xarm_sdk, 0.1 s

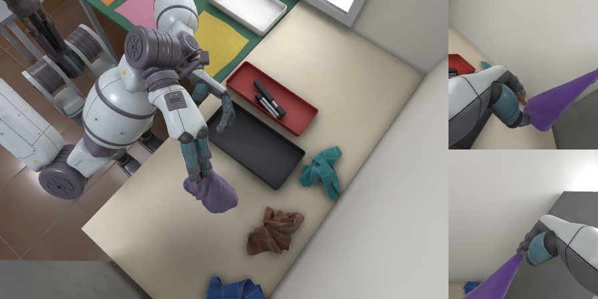R 639 -61 457, 55 -39 -74, 65 -35 67, 0, tips 19 51 153, 31 62 155, 6 62 155. L 507 103 213, 49 -84 -25, -86 -50 1, 50, tips 21 -23 153, 29 -94 155, 6 -94 154. Base. Camera 784 -166 1047, -21 27 -94, 78 63 0
right.set_servo_cartesian([639.5, -60.5, 456.7, 138.0, 3.5, 58.4])
right.set_gripper_position(0)
right.move_thumb(19.3, 50.5, 153.3)
right.move_index(31.2, 62.4, 154.9)
right.move_middle(6.2, 61.9, 154.6)
left.set_servo_cartesian([507.0, 102.8, 213.0, 178.8, -75.6, -58.6])
left.set_gripper_position(360)
left.move_thumb(21.4, -22.8, 153.4)
left.move_index(29.5, -93.7, 154.6)
left.move_middle(5.8, -93.6, 154.3)
base.move(0.0, 0.0, 0.0)

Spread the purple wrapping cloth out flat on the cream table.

right.set_servo_cartesian([638.7, -61.2, 456.6, 143.3, 3.5, 64.3])
right.move_thumb(22.9, 69.4, 146.7)
right.move_index(29.1, 48.6, 149.4)
right.move_middle(5.8, 56.8, 151.7)
left.set_servo_cartesian([507.1, 102.6, 213.0, 178.8, -75.6, -58.6])
left.set_gripper_position(362)
left.move_thumb(21.7, -22.0, 153.3)
left.move_index(29.4, -93.9, 154.6)
left.move_middle(5.5, -93.1, 154.3)
base.move(0.0, 0.1, 0.0)
